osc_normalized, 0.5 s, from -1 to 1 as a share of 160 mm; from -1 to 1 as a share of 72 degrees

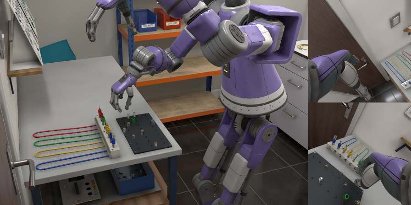R 430 -127 88, 0 0 -100, 99 12 0, 16, tips 15 31 124, 24 63 125, 7 62 125, -10 40 65. L 536 209 497, 0 0 -100, -100 0 0, 96, tips 15 12 123, 21 -106 124, 4 -106 125, -13 -107 122. Base. Camera 765 1156 773, -31 -84 -45, -94 35 -1

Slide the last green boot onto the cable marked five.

[-0.212, -0.105, -0.092, 0.000, -0.002, -0.210, 0.66, 0.000, 0.000, 0.000, 0.000, 0.000, 0.000, 0.000, 0.000, 0.000, 0.000, 0.000, 0.000, 0.000, 0.000, 0.000, 0.000, 0.000, 0.000, -1.00, 0.000, 0.000, 0.000, 0.000, 0.000, 0.000, 0.000, 0.000, 0.000, 0.000, 0.000, 0.000, 0.000, 0.000, 0.000]
